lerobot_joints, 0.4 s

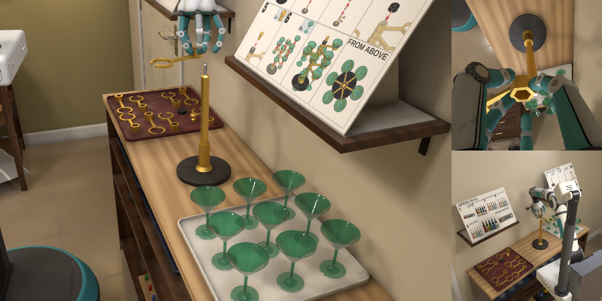R joints 12 35 74 -15 69 54, 679 -188 1243, 0 -24 -97, 48 -85 21, 69, tips 0 -39 146, 19 -8 148, 26 36 146, -27 36 146, -22 -8 149. Torso joints 845. Base. Camera 468 -1360 1587, 22 85 -49, 97 -23 4
{"j1.pos": 11.7, "j2.pos": 34.8, "j3.pos": 73.8, "j4.pos": -14.6, "j5.pos": 68.9, "j6.pos": 54.3, "grip.pos": 44, "thumb_x.pos": 0.0, "thumb_y.pos": -38.5, "thumb_z.pos": 146.4, "index_x.pos": 19.4, "index_y.pos": -7.7, "index_z.pos": 147.7, "middle_x.pos": 26.4, "middle_y.pos": 36.0, "middle_z.pos": 146.4, "ring_x.pos": -26.5, "ring_y.pos": 36.2, "ring_z.pos": 146.4, "little_x.pos": -21.6, "little_y.pos": -8.3, "little_z.pos": 148.6, "t1.pos": 845.2, "forward.pos": 0.0, "left.pos": 0.0, "turn_left.pos": 0.0}

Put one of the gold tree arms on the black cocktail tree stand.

{"j1.pos": 14.5, "j2.pos": 41.4, "j3.pos": 61.5, "j4.pos": -13.9, "j5.pos": 74.9, "j6.pos": 55.8, "grip.pos": 44, "thumb_x.pos": 0.0, "thumb_y.pos": -38.5, "thumb_z.pos": 146.4, "index_x.pos": 2.0, "index_y.pos": -7.1, "index_z.pos": 138.8, "middle_x.pos": 26.0, "middle_y.pos": 35.7, "middle_z.pos": 146.6, "ring_x.pos": -25.9, "ring_y.pos": 35.6, "ring_z.pos": 146.6, "little_x.pos": -3.3, "little_y.pos": -6.4, "little_z.pos": 139.6, "t1.pos": 845.2, "forward.pos": 0.0, "left.pos": 0.0, "turn_left.pos": 0.0}
